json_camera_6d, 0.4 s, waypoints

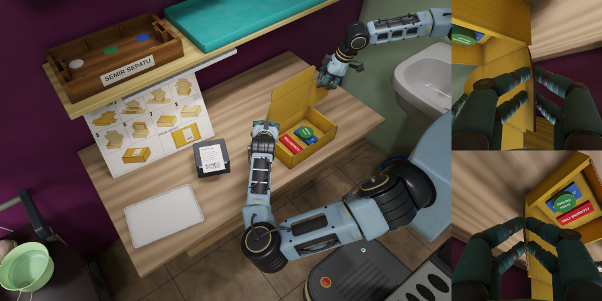R 358 -240 1241, -24 54 81, -12 81 -58, 0, tips 19 -9 130, 19 4 130, -19 6 131, -19 -6 130. L 142 -80 1183, 15 -34 93, -98 -13 11, 0, tips 18 12 129, 19 -1 128, -19 -4 130, -19 9 130. Base. Camera 1786, -5 -62 -78
{"right": {"position": [0.358, -0.240, 1.241], "rotation": [0.964, 0.236, 0.125, -0.123, 0.808, -0.576], "gripper": 0.000, "thumb": [0.019, -0.009, 0.130], "index": [0.019, 0.004, 0.130], "middle": [-0.019, 0.006, 0.131], "ring": [-0.019, -0.006, 0.130]}, "left": {"position": [0.142, -0.080, 1.183], "rotation": [-0.085, 0.931, 0.356, -0.985, -0.133, 0.114], "gripper": 0.000, "thumb": [0.018, 0.012, 0.129], "index": [0.019, -0.001, 0.128], "middle": [-0.019, -0.004, 0.130], "ring": [-0.019, 0.009, 0.130]}, "base": [0.000, 0.000, 0.000]}

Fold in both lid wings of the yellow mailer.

{"right": {"position": [0.355, -0.217, 1.229], "rotation": [0.763, 0.644, -0.060, -0.600, 0.669, -0.440], "gripper": 0.001, "thumb": [0.019, 0.011, 0.119], "index": [0.019, -0.023, 0.111], "middle": [-0.019, -0.024, 0.110], "ring": [-0.019, 0.021, 0.112]}, "left": {"position": [0.170, -0.076, 1.185], "rotation": [0.154, 0.883, 0.443, -0.941, 0.267, -0.207], "gripper": 0.000, "thumb": [0.018, -0.005, 0.121], "index": [0.019, 0.022, 0.112], "middle": [-0.019, 0.027, 0.110], "ring": [-0.019, -0.021, 0.111]}, "base": [0.000, 0.000, 0.000]}
